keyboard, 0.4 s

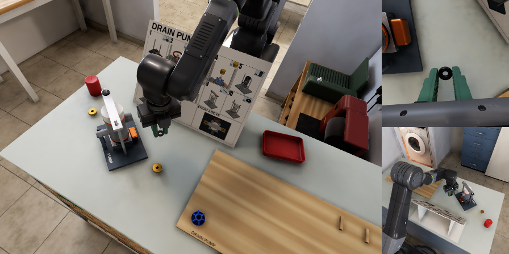R -47 556 389, 0 100 0, 90 0 43, 21. Base. Camera 646, 7 80 59, 100 -9 0

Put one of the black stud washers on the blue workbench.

> d8 f61 w4 x6
